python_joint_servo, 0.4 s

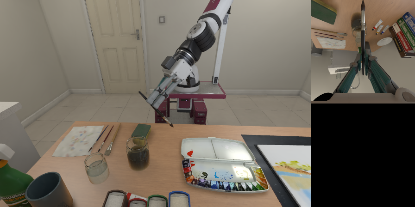R joints -60 29 -72 128 -37 13 98, 797 -141 991, 43 -59 -68, 87 46 15, 8. Torso joints 328. Camera 1223 -80 1218, -87 -11 -49, -10 99 -4
arm.servo_j([-1.046, 0.508, -1.264, 2.229, -0.645, 0.228, 1.708])
arm.gripper.move(0.008)
torso.move(0.328)

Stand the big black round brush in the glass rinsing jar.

arm.servo_j([-1.014, 0.771, -1.443, 2.239, -0.727, -0.100, 1.673])
arm.gripper.move(0.000)
